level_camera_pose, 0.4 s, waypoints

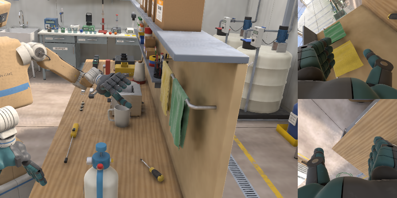R -443 688 804, 0 100 0, 63 0 78, 156, tips 0 -96 181, 43 93 184, 14 93 184, -14 93 184, -43 93 184. L -94 510 1289, 70 13 -71, 26 87 41, 102, tips 0 68 181, 43 -60 184, 14 -60 184, -14 -60 184, -43 -60 184. Camera 895, 2 38 93, 100 -6 0
R389672451500600500563500578156t500500500i500500500m500500500r500500500l500500500 L477628572570513429526587541102t500500500i500500500m500500500r500500500l500500500

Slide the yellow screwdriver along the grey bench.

L485638568574524437498594533077t500483500i500511500m500511500r500511500l500511500
